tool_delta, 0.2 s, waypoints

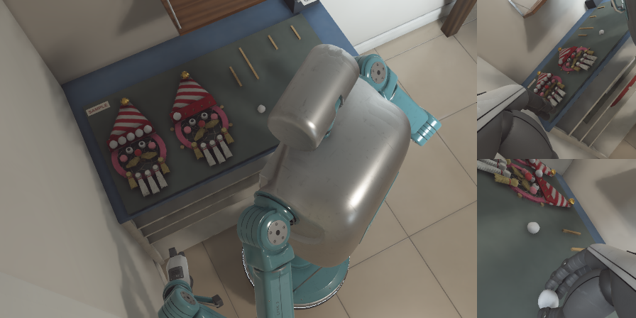R 214 1494 882, 0 100 0, -92 0 40, 22, tips 15 28 125, 24 65 125, 6 64 125. L -168 1273 214, 0 100 0, 29 0 -96, 96, tips 15 12 123, 21 -106 124, 4 -106 125. Base. Camera 1553, -2 92 39, 100 2 0

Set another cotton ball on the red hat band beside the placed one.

R528548498500500514485t501507498i499496499m500496498 L500500500
